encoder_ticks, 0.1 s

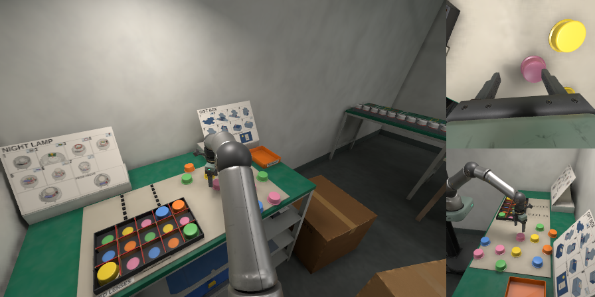R joints 24 51 6 66 -5 64 -62, 654 -230 84, 0 0 -100, 70 -71 0, 80. Torso joints 474. Base. Camera 9 103 708, 73 -45 -52, -52 -85 0
2318,2626,2116,2799,1990,2771,1338,80,474,0,0,2048

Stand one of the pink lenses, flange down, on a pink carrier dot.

2334,2666,2115,2737,1988,2790,1318,80,474,0,0,2048
